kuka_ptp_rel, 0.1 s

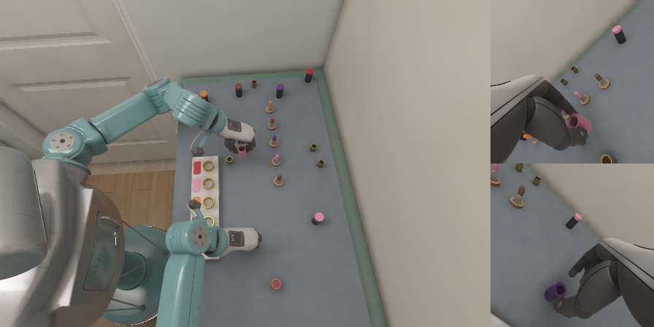R joints 119 16 -90 100 -115 88 -96, 574 -8 63, 0 0 -100, 100 0 0, 26, tips 15 19 124, 15 75 125, 6 43 74. L joints 91 46 -45 111 57 -105 50, 584 250 111, 1 1 -100, -100 -7 -1, 10, tips 15 -29 124, 15 -63 125, 7 -44 65. Torso joints 148. Base. Camera 592 -129 799, 0 44 -90, 100 -5 -3

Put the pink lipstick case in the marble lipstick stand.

R: PTP_REL {A1 0.11, A2 0.00, A3 0.07, A4 0.02, A5 0.07, A6 0.08, A7 -0.01}
R: GRIP(25.4)
L: PTP_REL {A1 2.66, A2 1.32, A3 -3.57, A4 4.43, A5 2.57, A6 0.38, A7 4.84}
L: GRIP(0.0)
